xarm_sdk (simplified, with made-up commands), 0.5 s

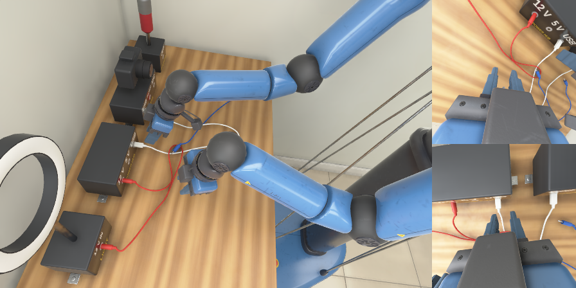R 644 -28 82, 39 3 -92, 9 -100 0, 28. L 520 120 102, 35 -8 -93, 34 -92 20, 28. Base. Camera 482 405 731, -4 -56 -83, -99 -10 11
right.set_servo_cartesian([643.9, -28.0, 81.7, 179.9, -23.2, 5.4])
right.set_gripper_position(251)
left.set_servo_cartesian([520.2, 119.8, 102.2, 167.6, -17.2, 23.8])
left.set_gripper_position(251)
base.move(0.0, 0.0, 0.0)

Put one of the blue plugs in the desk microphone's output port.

right.set_servo_cartesian([621.6, -130.6, 83.1, 180.1, -22.9, 39.4])
left.set_servo_cartesian([519.9, 119.2, 102.6, 167.7, -17.2, 23.8])
